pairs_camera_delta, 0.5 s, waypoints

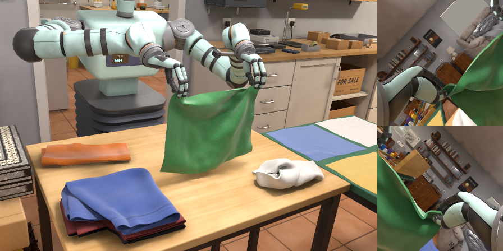R -23 -79 902, 25 97 0, 61 -16 -78, 0, tips 14 35 103, 19 49 105, 3 47 104. L 190 -113 1023, 11 99 -8, -34 11 93, 2, tips 13 -34 103, 18 -50 105, 3 -49 105. Base. Camera 1311, 6 -93 -37

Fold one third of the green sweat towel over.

R: position x=+1 y=+12 z=+5 rotation rx=+0.0 ry=+0.4 rz=+0.2 thumb thumb_x=+0 thumb_y=+11 thumb_z=-5 index index_x=-2 index_y=-10 index_z=-4 middle middle_x=+0 middle_y=-1 middle_z=-1 | L: position x=+7 y=+10 z=+11 rotation rx=+0.0 ry=-0.5 rz=-0.1 grip=-2 thumb thumb_x=+2 thumb_y=-11 thumb_z=-4 index index_x=-1 index_y=+11 index_z=-4 middle middle_x=+1 middle_y=+5 middle_z=-2
